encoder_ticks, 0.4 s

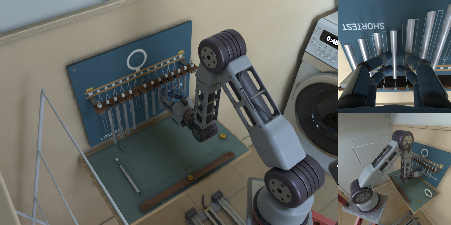R joints 42 47 133 3 -91 -90, 717 -425 239, 71 -70 0, 70 71 0, 8, tips 19 -13 146, 18 12 146, -18 12 146, -18 -12 146. Torso joints 459. Base. Camera 505 582 1165, 14 -69 -71, -98 -19 -1
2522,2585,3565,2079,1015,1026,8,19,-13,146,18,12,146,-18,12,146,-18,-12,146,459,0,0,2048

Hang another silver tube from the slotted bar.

2522,2598,3554,2080,1014,1026,0,19,-8,144,18,4,143,-18,3,143,-18,-4,143,459,0,0,2048
